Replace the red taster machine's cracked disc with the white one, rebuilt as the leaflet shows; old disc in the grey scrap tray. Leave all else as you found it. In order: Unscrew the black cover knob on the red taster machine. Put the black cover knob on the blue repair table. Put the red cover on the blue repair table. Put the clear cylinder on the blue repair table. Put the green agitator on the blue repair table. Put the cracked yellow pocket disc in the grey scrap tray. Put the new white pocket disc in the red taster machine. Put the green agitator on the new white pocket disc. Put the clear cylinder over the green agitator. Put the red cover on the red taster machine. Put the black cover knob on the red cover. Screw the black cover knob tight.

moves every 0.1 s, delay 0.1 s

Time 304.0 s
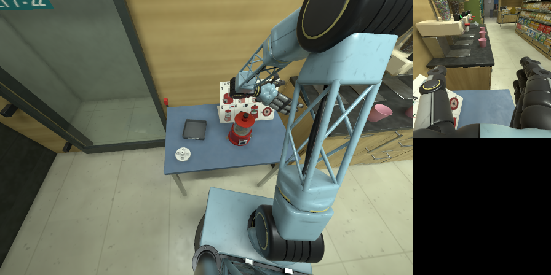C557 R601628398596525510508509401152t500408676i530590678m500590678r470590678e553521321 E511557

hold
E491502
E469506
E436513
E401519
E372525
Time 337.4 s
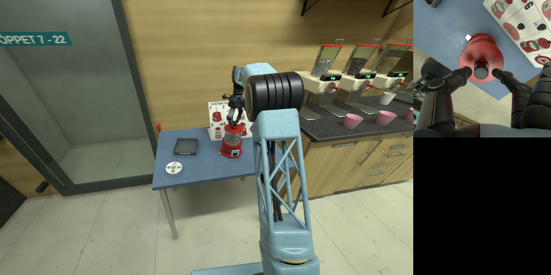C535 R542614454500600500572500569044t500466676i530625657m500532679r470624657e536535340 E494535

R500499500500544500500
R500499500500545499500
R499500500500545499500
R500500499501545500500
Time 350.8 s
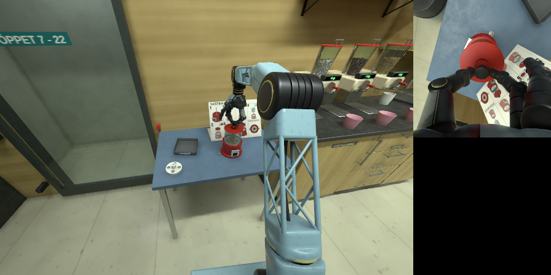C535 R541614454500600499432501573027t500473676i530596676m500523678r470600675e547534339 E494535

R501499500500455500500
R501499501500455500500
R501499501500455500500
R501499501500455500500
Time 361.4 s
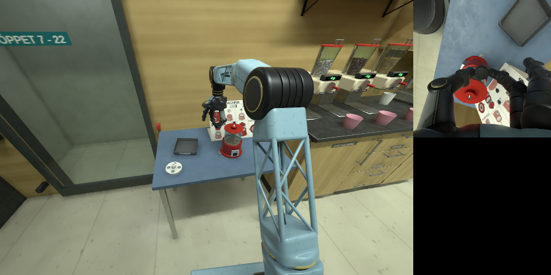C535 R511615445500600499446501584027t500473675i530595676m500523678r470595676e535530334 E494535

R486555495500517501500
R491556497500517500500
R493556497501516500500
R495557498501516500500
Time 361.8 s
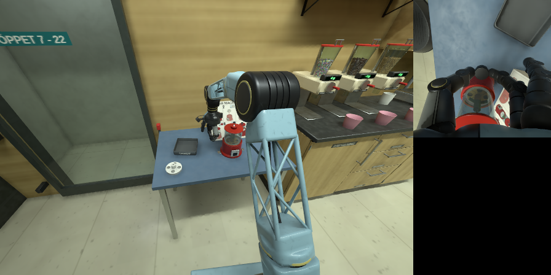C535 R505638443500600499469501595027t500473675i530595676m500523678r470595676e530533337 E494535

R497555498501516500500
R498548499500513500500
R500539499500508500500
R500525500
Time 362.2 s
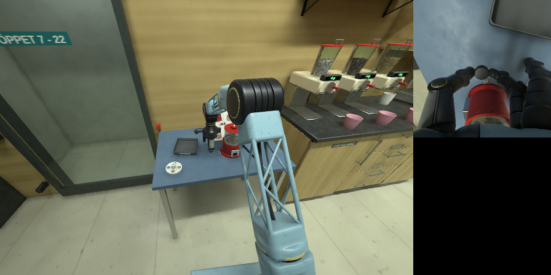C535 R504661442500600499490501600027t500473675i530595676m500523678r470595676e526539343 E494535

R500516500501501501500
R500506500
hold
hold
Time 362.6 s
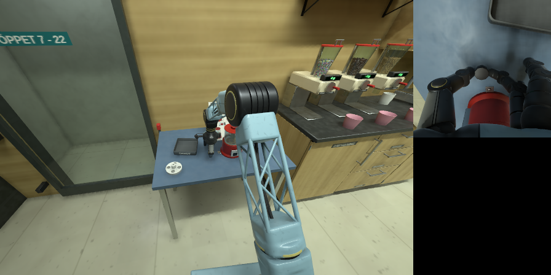C535 R504668443500600500493500600027t500473675i530595676m500523677r470595676e526541346 E494535

hold
Rt500508498m500489497
R500500500t500499500m500499500
Rm500501500
R500499500t500499500
R500499500500499500500m500501500
R500497500t500499500
R500492500t500495500i500502499m500505500r500502499
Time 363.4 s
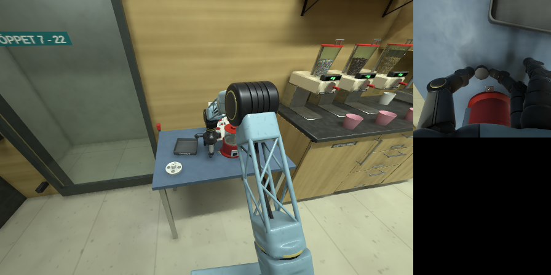C535 R504668442499600500493500600031t500471676i530595676m500525678r470595676e526541345 E494535

R500483500t500490500i500515492m500510500r500515492
R500470500t500490500i500517491m500511500r500517491
R500459500t500494500i500516490m500507500r500517490
R500450500500501500500t500498500i500516489r500516489
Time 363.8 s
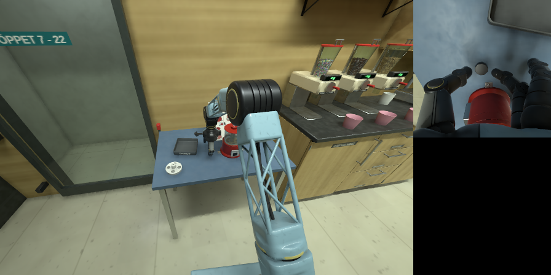C535 R504661442499600500492500600046t500464676i530606671m500533678r470606671e527539343 E494535

R501445501500502500500i500513490r500513490
R503444501500504500500i500510492r500510492
R505444502499506501500
R510446503499509503500i500504496
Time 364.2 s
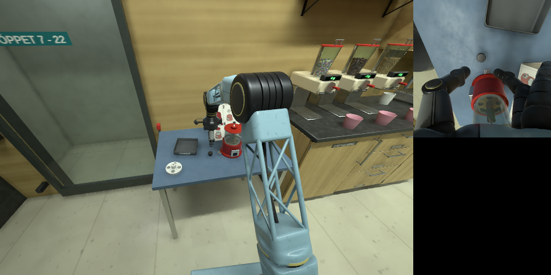C535 R504640443499600501495499600051t500462676i530621660m500536678r470622659e528533336 E494535

R516448505500513504500
R522455506500516504500i500505496
R525464507501518504500
R526474508501519505500i500504496
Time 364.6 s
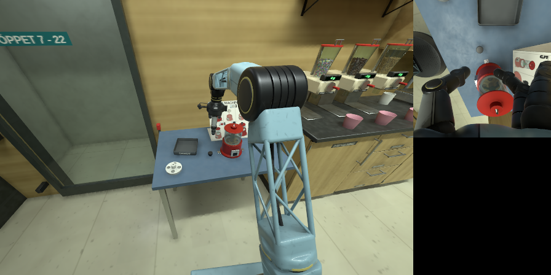C535 R510618444495600502512499599051t500462676i530621660m500536678r470624657e531529331 E494535

R526479507501519505500i500501499
R524484507502518505500
R522489506502518504500
R521490505503519504500
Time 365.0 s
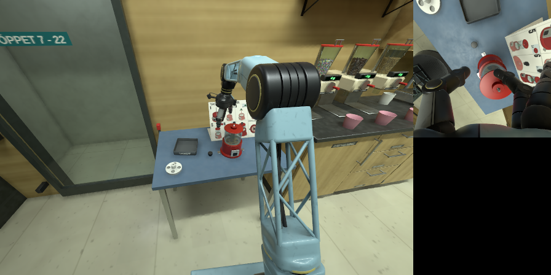C535 R520609447489599506538499592051t500462676i530625657m500536678r470624657e536527329 E494535

R520491505503519504500
R518493505504518504500
R518495504504518503500
R517496504504518503500
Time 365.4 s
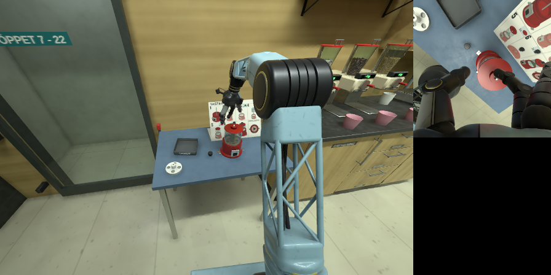C535 R528605449486598513561498579051t500462676i530624657m500536678r470624657e538525326 E494535

R516495504504519503500
R515497504504519503500
R514499503505518502500
R513500502505516502500
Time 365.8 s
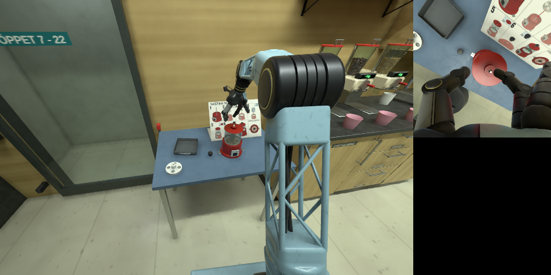C535 R535604451486596522580498559051t500462676i530624657m500536678r470624657e539523322 E494535

R511500502504515501500
R509503503503513501500
R506504502503511500500
R505505500503510500500
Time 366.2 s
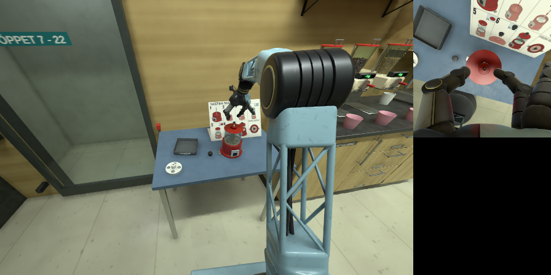C535 R539604453489595530591497541051t500462676i530624657m500536678r470624657e538521318 E494535

R504505500503510500500
R502507500503511501500
R501508501504513501500
R500509500504515500500
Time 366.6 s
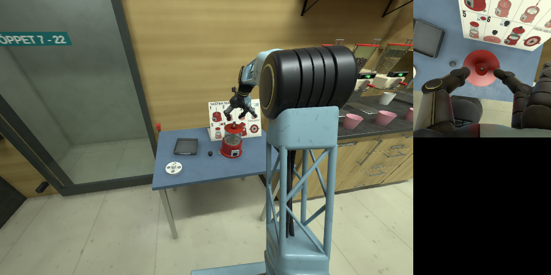C535 R541607453494593535596497526051t500462676i530624657m500536678r470624657e537520316 E494535

R500510499504515499500
R499508499504512500500
R499504499503508500500
R500502500501505500500
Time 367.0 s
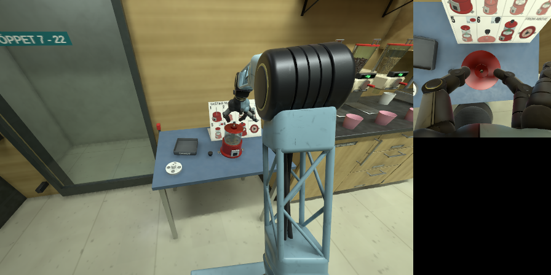C535 R541610453501591541600496507051t500462676i530624657m500536678r470624657e533519313 E494535

hold
hold
R501500499
hold
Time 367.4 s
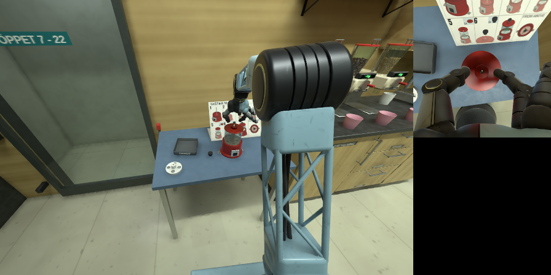C535 R541611453503591542600496502051t500462676i530624657m500536678r470624657e532519313 E494535

hold
hold
R501506499500500499500
R501513499
R501520499
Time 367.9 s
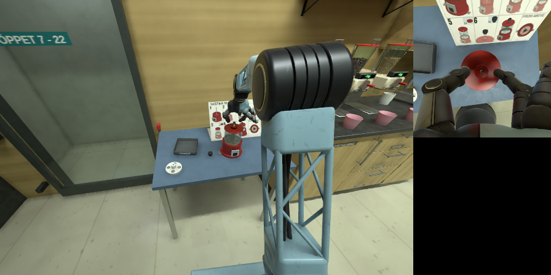C535 R541612453503591542600496502051t500462676i530624657m500536678r470624657e532519313 E494535

R501520499
R500517499
R500511500
R500506500
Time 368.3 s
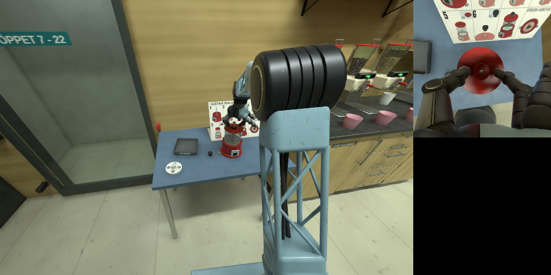C535 R542619452503591542600495502051t500462676i530624657m500536678r470624657e532520315 E494535

hold
hold
R500502500t500503500m500497500
R500501500500499499500t500506500m500493500
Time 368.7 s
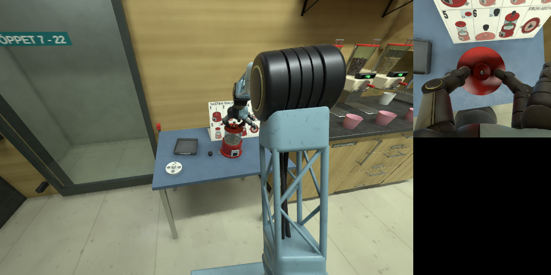C535 R542620453503591542600496502051t500462675i530624657m500536678r470624657e532520315 E494535

Rt500510500m500490500
Rt500501500m500498500
Rt500506499i500497503m500492498r500498502
Rt500509498i500493506m500486496r500494505
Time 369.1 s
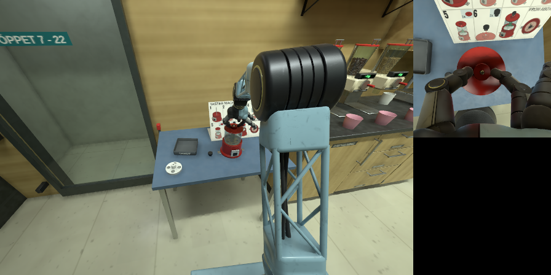C535 R542620452503591542600496503038t500468675i530624657m500530678r470624657e532520315 E494535

Rt500513497i500493506m500480494r500493506
Ri500492506r500492506
R500500500t500512497i500492506r500492506
R500496500i500492506r500492506
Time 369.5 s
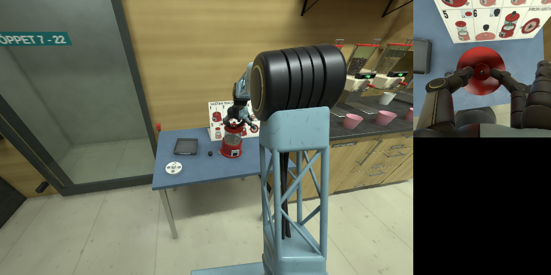C535 R542620452503591542600496503034t500470675i530616664m500527677r470616664e532520315 E494535

R500489500i500492505r500492505
R500479500t500509498i500492505m500485496r500492505
R500471500t500505499i500493504m500491498r500492505
R501467500i500492504r500492505
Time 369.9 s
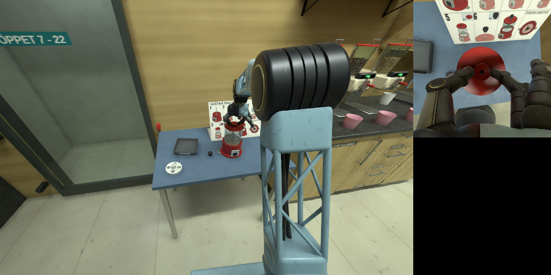C535 R542615452503591542600495503034t500470675i530606671m500527678r470607670e532519314 E494535

R502465500t500507499m500489497r500493504
R512465495500502500500t500508498i500494503m500487496r500496502
R524468489500503500500t500509497i500494503m500485495r500498501
R539478482500504500500t500511497m500483495r500498501
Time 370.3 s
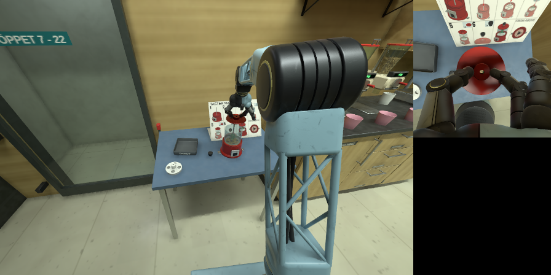C535 R545601451504591542600495501034t500470676i530599674m500527678r470599675e533517310 E494535

R548490479500504500500t500512497m500482494
R551506477499505500500
R550517477499505500500t500512497m500481494
R544529479500504500500i500499500r500499500
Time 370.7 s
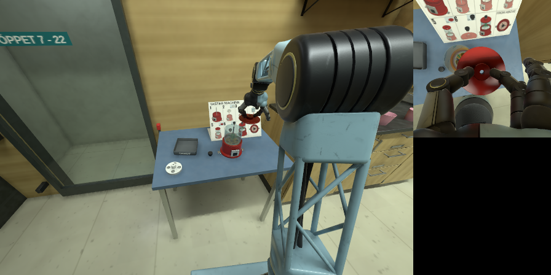C535 R564599442506591541600496495033t500470676i530595676m500527678r470598675e538514303 E494535

R539538482500504500500
R533546485500505500500
R527551488500505500500t500512496r500498501
R521554489500505499500
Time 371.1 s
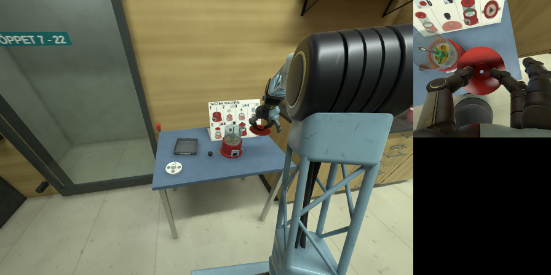C535 R579615436508591541599496489033t500470676i530594676m500527678r470597675e542514302 E494535

R517555491500504499500
R512557494500505500500
R510557495500505500500
R506558496500505500500
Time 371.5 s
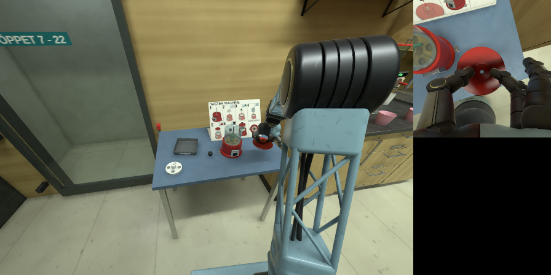C535 R585639432511591540598496482033t500471675i530594676m500527678r470595676e543517310 E494535

R504557497500504500500
R502550499500503500500
R500541499500502499500
R499527500
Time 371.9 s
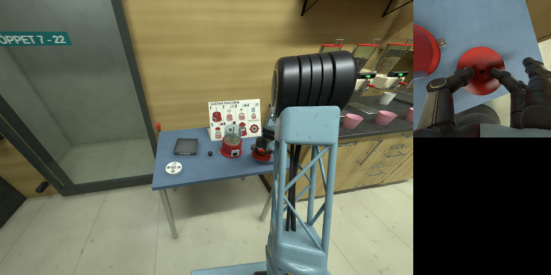C536 R587661431513591539597496477033t500471675i530594676m500527678r470595676e544523322 E494535

R499517499
R500507499
hold
hold
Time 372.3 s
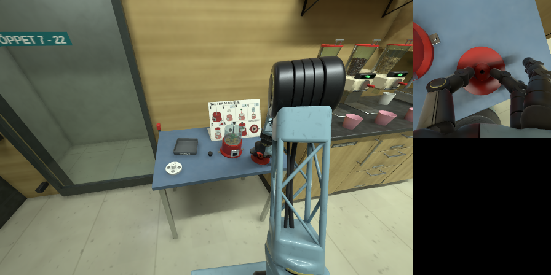C535 R587666432514591540597495477033t500471675i530594676m500527678r470595676e545525326 E494535

R500501500t500509498m500485496
Rt500503500m500495499
R500500500t500499500m500501500
hold
R500499500t500499500m500501500
R500498500500499500500
R500495500t500497500m500503500
R500492500t500492500i500510495m500507500r500510495
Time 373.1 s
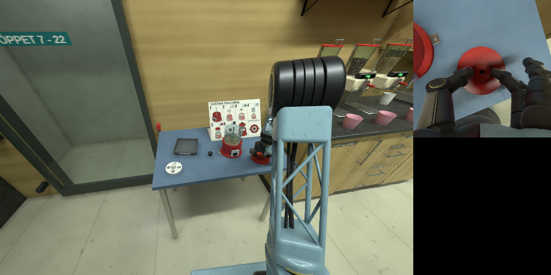C535 R587666431514591540597495477037t500469676i530594676m500530678r470595676e545525326 E494535

R499486500t500489500i500519489m500510500r500517491
R500480500t500487500i500520489m500511500r500521487
R500472501500499500500t500487500i500519487m500511500r500518487
R500468500t500487500i500513490m500512500r500511491
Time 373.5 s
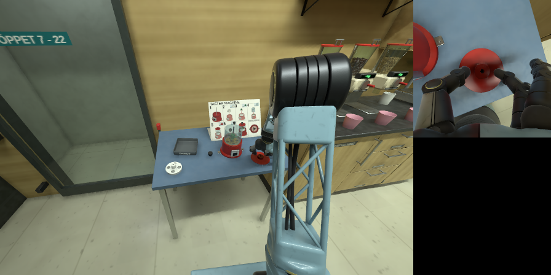C535 R587661431514591540597495478055t500460676i530610668m500538678r470611668e544523323 E494535

R499464501500498500500t500487500i500509493m500512500r500510492
R498463501501497500500t500487500m500512500r500508493
R497463502501497500500t500487500i500503498m500512500r500508493
R497463502500497500500t500487500m500512500r500505496
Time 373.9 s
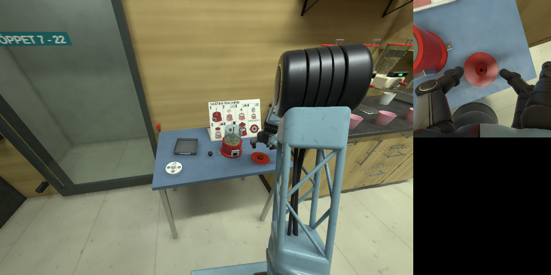C535 R587646432512590541598495480083t500446676i530624658m500552678r470620661e543519315 E494535

R495462503500497500500t500487500m500512500r500505496
R494463503500497501500t500487500m500512500r500502498
R492464504500497500500t500487500m500512500
R491465505500497500500t500489500m500510500
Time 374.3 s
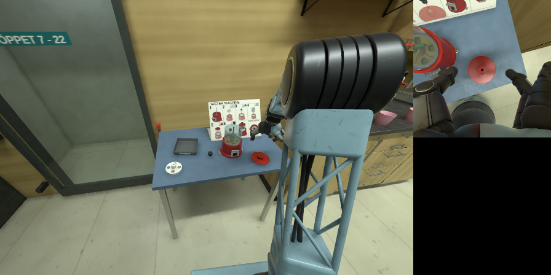C535 R585631433511590542599496485111t500431676i530624657m500566679r470625657e543516307 E494535

R488465506501497500500r500502498
R486466506501497500500m500503499
R483468508500497500500t500499499
R481469509500497500500
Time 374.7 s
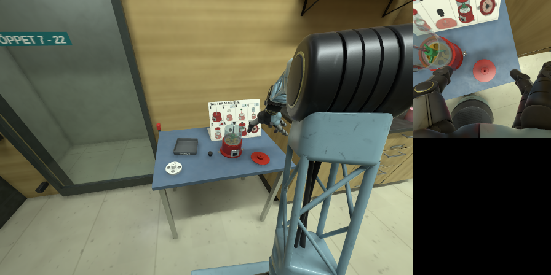C535 R580617435509590543599496489130t500422676i530624657m500576679r470623659e542514302 E494535

R478472510
R475475511501498501500
R472480514501497501500
R470485515500496500500
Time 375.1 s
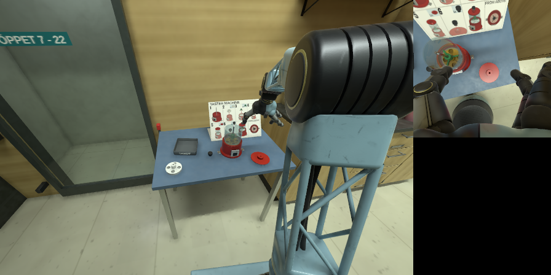C535 R571605439507590544600496492131t500422675i530624657m500576678r470623659e540513300 E494535

R468491515500497500500
R467497515501497500500
R467503515501497500500
R467507515501497500500
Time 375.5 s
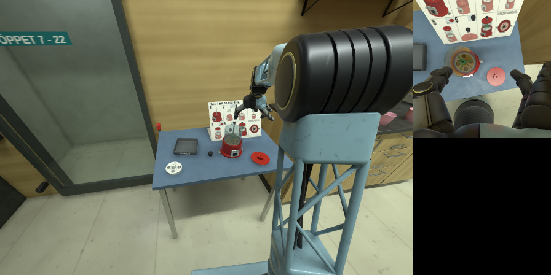C535 R558601445505589544600496496131t500422675i530624657m500576678r470623659e537514303 E494535

R468514515501497501500
R471518513501497501500
R478521510
R485525507500498500500
